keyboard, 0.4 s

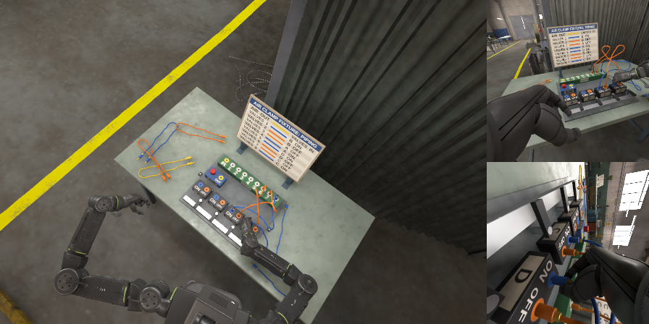R 189 1581 388, 50 74 45, -66 0 75, 0, tips 11 31 104, 13 47 106, 5 38 53, -9 36 47, -18 35 43. L -301 1370 383, 48 82 -32, -55 0 -83, 14, tips 12 -21 104, 13 -58 105, 5 -36 62, -9 -34 55, -18 -33 50. Base. Camera 1652, 9 90 42, 100 -10 0

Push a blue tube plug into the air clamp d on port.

R> f6 index 1 -1 0
